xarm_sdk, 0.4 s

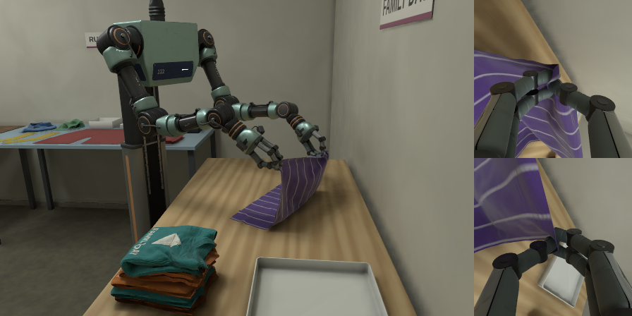R 717 -174 222, 76 18 -63, 65 -20 73, 0, tips 0 -3 142, 12 5 145, -12 5 144. L 716 181 176, 76 -17 -63, 60 -20 78, 0, tips 0 3 141, 12 -7 145, -12 -7 144. Base. Camera 1266 -1115 565, -57 77 -28, 81 59 -3
right.set_servo_cartesian([716.8, -174.3, 222.1, 130.8, -15.2, 90.3])
right.set_gripper_position(0)
right.move_thumb(0.0, -2.6, 141.8)
right.move_index(11.5, 5.5, 144.5)
right.move_middle(-11.5, 4.6, 144.3)
left.set_servo_cartesian([716.2, 180.7, 176.2, 129.1, -2.8, 74.9])
left.set_gripper_position(0)
left.move_thumb(0.0, 3.1, 140.8)
left.move_index(11.5, -7.0, 144.5)
left.move_middle(-11.5, -6.7, 144.3)
base.move(0.0, 0.0, 0.0)

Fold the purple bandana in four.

right.set_servo_cartesian([753.8, -174.3, 190.7, 128.3, -14.3, 90.0])
right.move_thumb(0.0, 13.7, 131.9)
right.move_index(11.5, -8.1, 138.0)
right.move_middle(-11.5, -8.7, 137.6)
left.set_servo_cartesian([753.9, 180.6, 143.9, 127.1, -2.3, 76.8])
left.move_thumb(0.0, -10.7, 132.7)
left.move_index(11.5, 6.3, 138.0)
left.move_middle(-11.5, 6.8, 137.4)
